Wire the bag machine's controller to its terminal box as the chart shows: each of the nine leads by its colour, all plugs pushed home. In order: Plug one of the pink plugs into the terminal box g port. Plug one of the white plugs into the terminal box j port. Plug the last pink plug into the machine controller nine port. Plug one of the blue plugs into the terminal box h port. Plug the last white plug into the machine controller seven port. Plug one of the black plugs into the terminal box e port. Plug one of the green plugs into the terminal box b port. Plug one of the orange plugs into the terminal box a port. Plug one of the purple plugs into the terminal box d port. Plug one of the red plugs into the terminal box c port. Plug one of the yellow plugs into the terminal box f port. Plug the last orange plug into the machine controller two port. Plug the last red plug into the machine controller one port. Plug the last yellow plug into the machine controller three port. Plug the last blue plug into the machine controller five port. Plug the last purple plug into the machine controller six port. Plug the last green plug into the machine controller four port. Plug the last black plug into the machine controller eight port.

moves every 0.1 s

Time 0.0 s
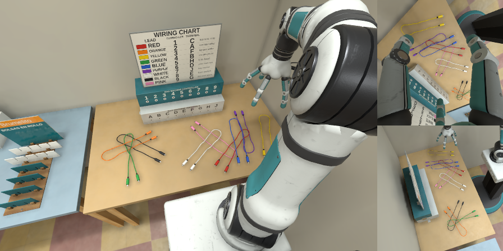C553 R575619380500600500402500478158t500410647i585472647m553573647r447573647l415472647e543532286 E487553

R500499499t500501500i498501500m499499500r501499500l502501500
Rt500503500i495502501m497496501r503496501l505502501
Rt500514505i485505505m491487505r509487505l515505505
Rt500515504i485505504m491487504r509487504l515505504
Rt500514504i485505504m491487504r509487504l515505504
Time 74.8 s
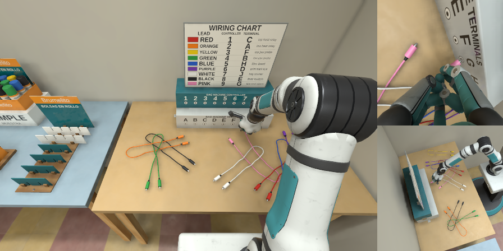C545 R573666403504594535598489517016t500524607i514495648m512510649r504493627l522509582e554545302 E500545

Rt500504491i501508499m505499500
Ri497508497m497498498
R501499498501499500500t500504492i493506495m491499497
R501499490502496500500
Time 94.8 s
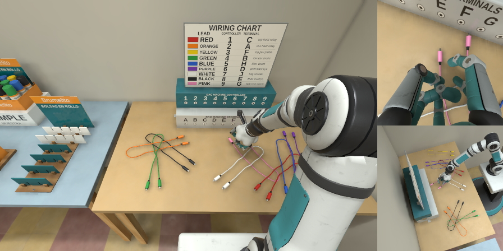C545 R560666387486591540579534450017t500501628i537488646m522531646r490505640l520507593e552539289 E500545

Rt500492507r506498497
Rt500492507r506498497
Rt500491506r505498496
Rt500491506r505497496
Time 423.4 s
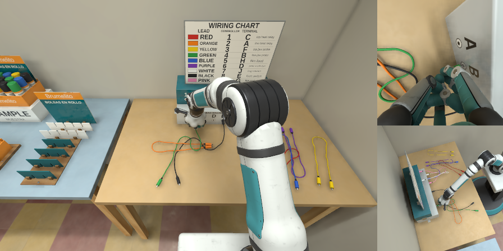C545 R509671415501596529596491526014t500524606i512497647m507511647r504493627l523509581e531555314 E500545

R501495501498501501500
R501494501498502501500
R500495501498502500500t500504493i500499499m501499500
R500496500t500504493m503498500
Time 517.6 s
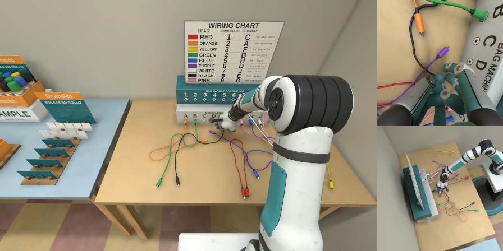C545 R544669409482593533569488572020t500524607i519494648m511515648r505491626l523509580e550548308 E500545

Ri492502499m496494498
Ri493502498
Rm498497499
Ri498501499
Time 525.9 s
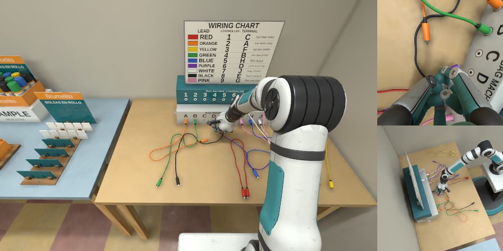C545 R540671408479593530563489577014t500524605i508496646m503510646r505491626l523509580e549550309 E500545

R502499505500517499500
R502499507500516500500
R502499508500515500500
R501499510500510500500
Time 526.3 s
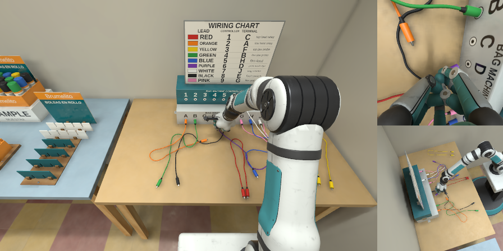C545 R541671412487593534579489560014t500524606i508496646m503510646r505491626l523509580e547550310 E500545

R501500511500504500500
R501500507
R501499502
hold
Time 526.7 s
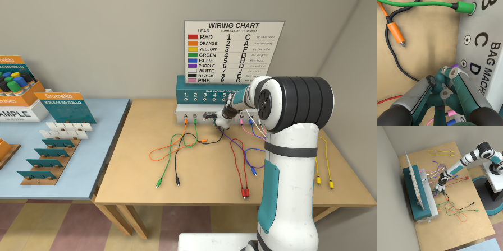C545 R541671415488593534580489559014t500524605i508496646m503510646r505491626l523509580e547552312 E500545

R501499498500501500500
hold
hold
hold
R498499501500503500500
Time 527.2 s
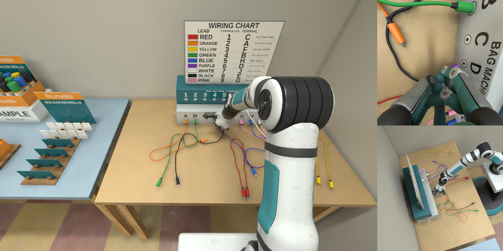C545 R541671415488593534580489558014t500524605i508496646m503510646r505491626l523509580e547551312 E500545

R497499502500507500500
R498499501
hold
hold
hold
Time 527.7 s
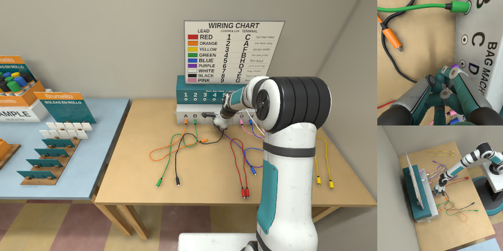C545 R540671416491593534584489553014t500524606i508496646m503510646r505491626l523509580e546552312 E500545

R500499499
hold
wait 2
R501499502
R500500504
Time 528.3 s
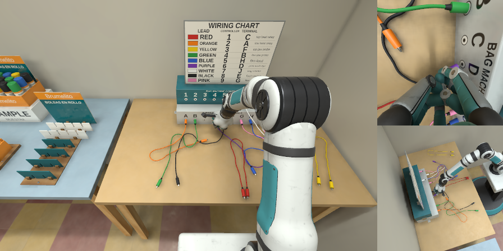C545 R540671416491593534584489553014t500524606i508496646m503510646r505491626l523509580e546552312 E500545

hold
hold
hold
Rt500504493i506501501m506500501
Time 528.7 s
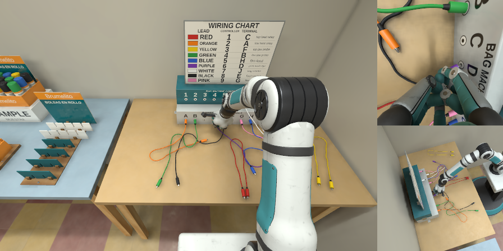C545 R540672417491593534584489553014t500524605i507496646m503510645r505491626l523509580e546552313 E500545

Ri509502501m510500502
Ri508504501m514500503
Rt500504493i510505501m513500503
Rt500504494i508506502m512499503
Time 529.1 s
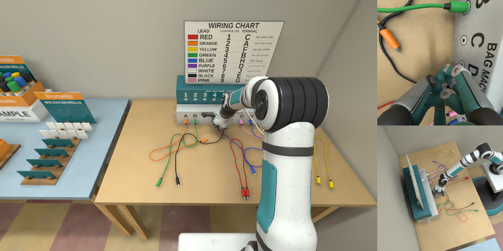C545 R540672416491594534584489553017t500524606i513495646m508511647r505491626l523509580e546552313 E500545

Rt500504494i507507502m509497502
hold
hold
R499497502500504500500
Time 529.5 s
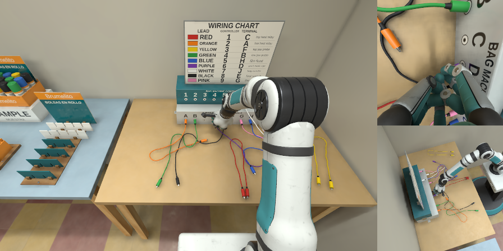C545 R540672416491594534584489553017t500524606i514495647m509511648r505491627l523509580e546552313 E500545

R498496501499507500500
R496496500499507500500
R496496501499507500500
R495496501499508500500
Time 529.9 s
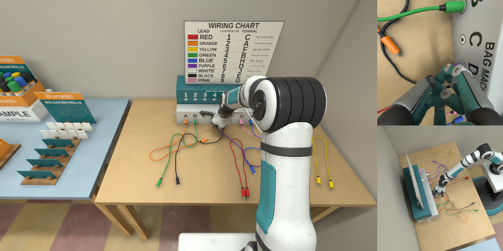C545 R539671416494595532589490545017t500524607i514496647m510511649r505491626l523509580e544552313 E500545

R495496501498508499500
R496496502498507499500
R496497502499507500500
R496496502499507500500
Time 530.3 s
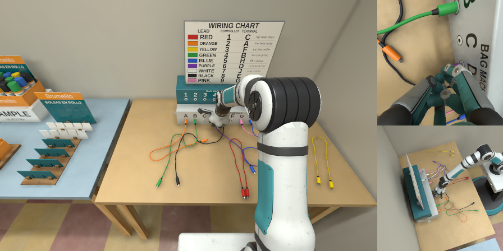C545 R537670416499596529593491535017t500524606i514496647m510512649r505491627l523509580e543553314 E500545

R495496502498507500500
R496496502498508501500
R496497503499507501500
R498498502500504500500
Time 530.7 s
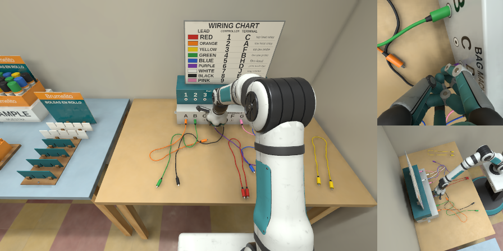C545 R535670416501597526597492525017t500524607i515496647m510511649r505491626l523509580e541554314 E500545

hold
hold
hold
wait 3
R500498503
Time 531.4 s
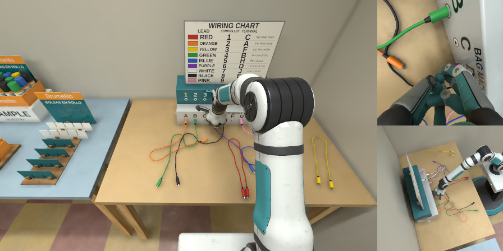C545 R535670416502597526597492524017t500524606i515496647m510511649r505491627l523509580e541554315 E500545

hold
R500498504
R500497505
R500497505
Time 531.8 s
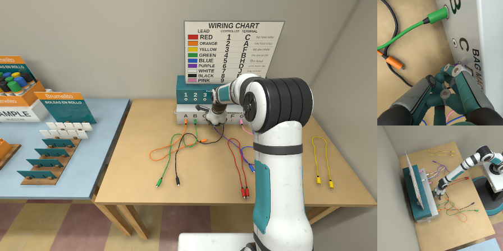C545 R535669417502597525597492524016t500524606i513496647m508511648r505491626l523509580e541554315 E500545

R500497505i496501500m497497497
Rt500503493i495502500
Rt500503493i494503499m499497497
R501499500i498504500m502496497
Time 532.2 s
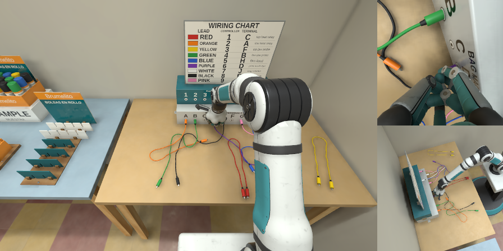C545 R535669418502597526597492524015t500524606i508495646m504511646r505491626l523509580e541554315 E500545

Ri502505500m505494498
Rt500504494i506506500m508493499
hold
Ri504502500m502498502
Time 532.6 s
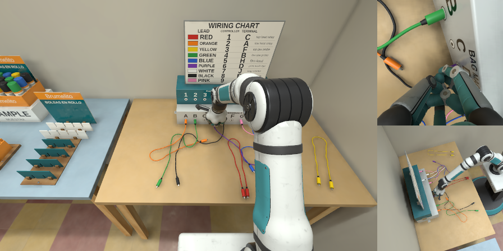C545 R535669417502597526597492524015t500524605i510494646m506511645r505491627l523509580e541554315 E500545

Rt500503493i505504500m501496501
Ri506506501m501494500
Ri507508501m504494500
Ri508507502m505497500
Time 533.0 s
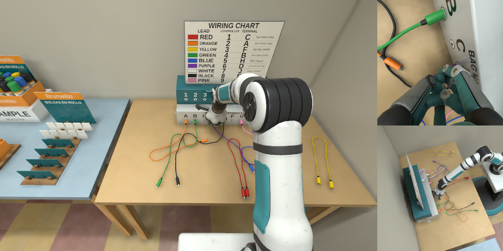C545 R535669417502597526597492524015t500524606i511495645m505510647r505491626l523509580e541554315 E500545

Rt500504494i508502500m506504500
Ri507501500m506504500
Ri507499500
Rt500503493i506497500m506504500
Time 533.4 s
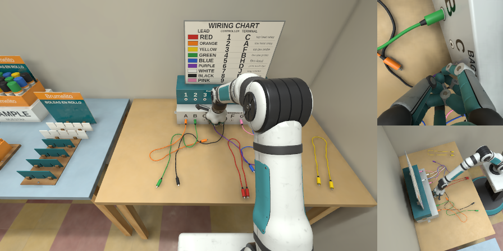C545 R535669418502597526597492524016t500524605i517496645m506512645r505491627l523509580e541554315 E500545

Ri505495500m506504500
Ri506495500m506504500
Ri506496501m504506500
Rt500504494i504498501m504507501
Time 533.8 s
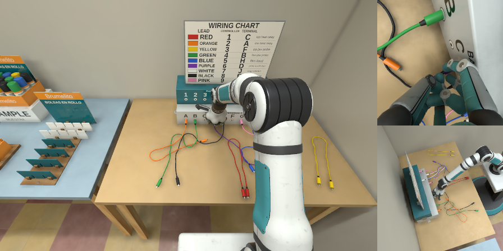C545 R535669418502596526597492524021t500524606i523491645m513517645r505491626l523509580e541554315 E500545

Rt500504494i503500501
Rm502503501
Rt500504493i501501501
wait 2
R501499496501498500500
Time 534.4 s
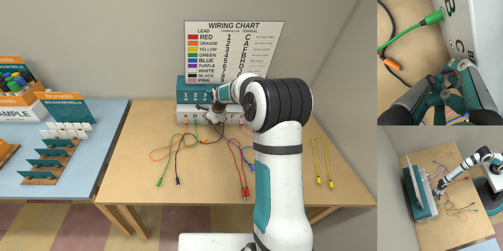C545 R535669418502596526597492524025t500524607i525491646m515521646r505491626l523509580e541554315 E500545

R501500491502495500500
R502502490503496500500
R502506493504498500500
R501507498
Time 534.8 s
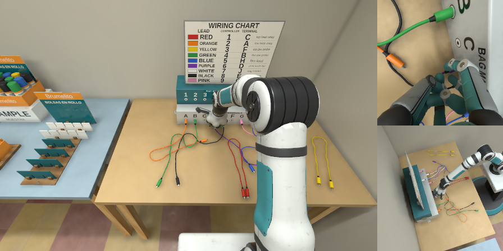C545 R535670415501595530595490528025t500524607i525491646m515521646r505491626l523509580e541552312 E500545

R501505502502500500500
R501502503502500500500
hold
hold
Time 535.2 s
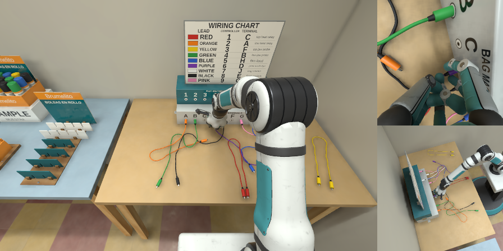C545 R535672416501595533595490528025t500524607i525491646m515521646r505491626l523509580e541553313 E500545

Ri498501500m499498500
Ri494502501m496494500
hold
Ri494502500m497494500
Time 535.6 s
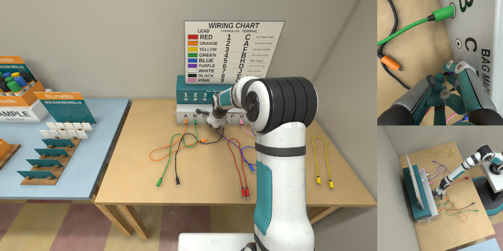C545 R535672416501595533595490528022t500524607i521493648m512518647r505491626l523509580e541553313 E500545

Ri494502500m497494500
Ri494503500m498494500
Ri494504500m498493500
Ri494504500m499493499
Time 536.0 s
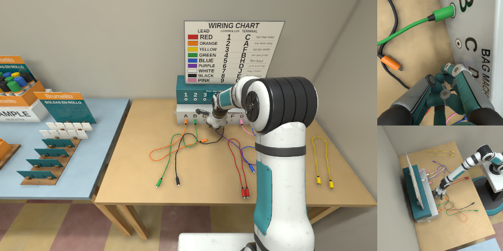C545 R535672416501595533595490528019t500524608i515495648m509514648r505490626l523509579e541553313 E500545

Ri494504499m499492499
Ri495505499m500492499
Ri495505499m500492499
Ri494506498m501491499
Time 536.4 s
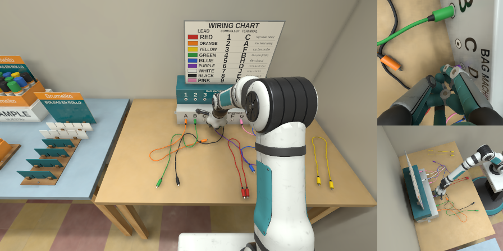C545 R535672416501595533595490528018t500524607i514495650m508513649r505491626l523509580e541553313 E500545

Ri494507497m501490498
R501499500i494507497m501489497
R501497502
R501495505
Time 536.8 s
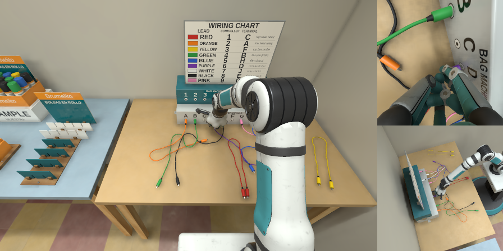C545 R535671416501595532595490528016t500524607i512494650m506511650r505491626l523509580e541553313 E500545

R501494508
R501494509
R501495510t500503492i501508499m507493499
R501495512t500503493i503509500m509494500
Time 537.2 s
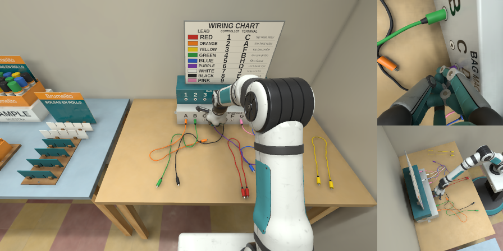C545 R535670419501595532595490528013t500524606i506492647m500508647r505490626l523509580e541554315 E500545

R501496510i501510499m509493499
Rt500504494m509493500
Ri502510500
Rr507494488
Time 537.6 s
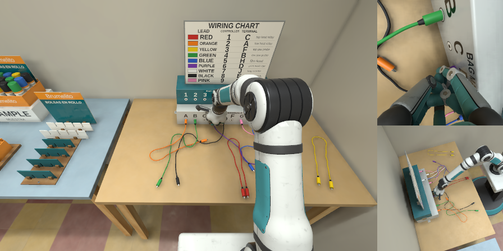C545 R535670420501595531595490528013t500524605i506492647m500508647r504490626l523509580e541554316 E500545

Rt500503493
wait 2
R501498501t500504494
R501499498t500504494
R501499495t500504494i501510499
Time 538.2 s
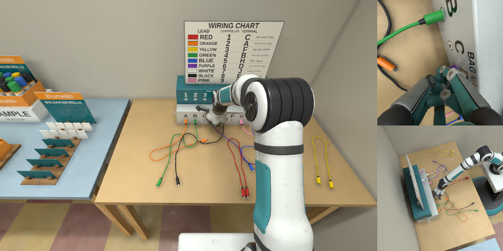C545 R535670419501595532595490528013t500524606i507493648m502508647r505490625l523509580e542554315 E500545

R501500494m507493499
R501500494t500503493i497509497m504491497r507493488
R501500495i495509496m502490496
hold
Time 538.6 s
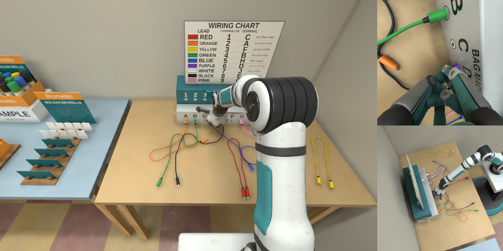C545 R535670417501594533595490528015t500524605i512494650m507510649r505491626l523509580e542553313 E500545

hold
hold
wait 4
Ri506499501m504505501
Rt500504494
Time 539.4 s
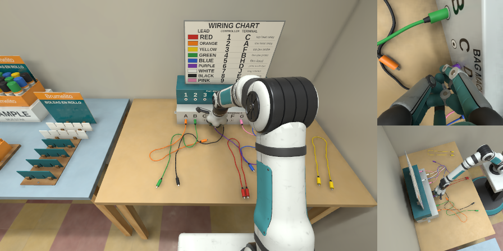C545 R535670417501594533595490528017t500524606i514493650m508512650r505491626l523509579e542552313 E500545

Rt500504494i507499501m504505500
Rt500504494i507499500m504505500
Ri501500499m501501500
Rt500503493i497501499m500499500r507493488
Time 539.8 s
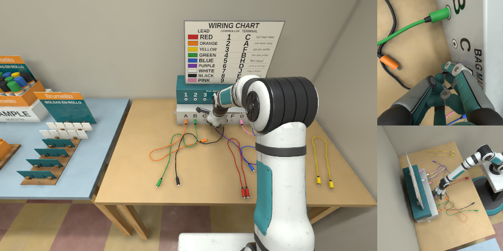C545 R535670417501595533595490528020t500524605i519492650m511516650r505491626l523509580e542552313 E500545

Rt500503493i493503499m499498500
Ri494502499m498498500
Ri494502499m498497499
Rm497496499
Rm498497499
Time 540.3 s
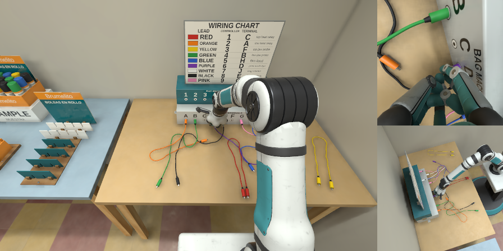C545 R535670417501595533595490528018t500524605i513494650m509513649r505491626l523509580e542552313 E500545

Rt500504494i499501500m500498499
R501498498i502501500m501499499
R501489492t500504494i504501500m503500499
R501480484499500500500i507500500m504501500
R501477471497497500500t500504493m502502500
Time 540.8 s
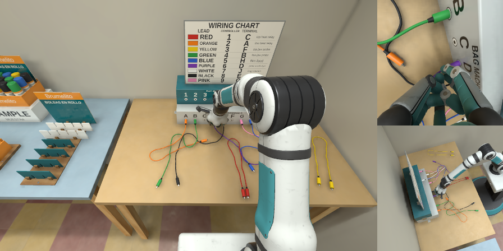C545 R536666413501595532595490528018t500524607i516494650m510513648r505491626l523509580e542549309 E500545

R503480462496491500500i505499500m501503499
R507487461498482500500t500503493i503499499m500503499r507493488
R509494465499475500500t500503493
R510499471499471500500i501500498m501502499
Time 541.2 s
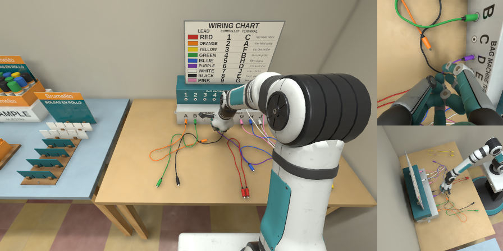C545 R537660398494596529585490551020t500524605i520493649m511516648r505491626l523509580e544542297 E500545

R510501475500469501500i499500498
R510502476500468501500
R510501475501467500500t500504494
R510501476501467501500
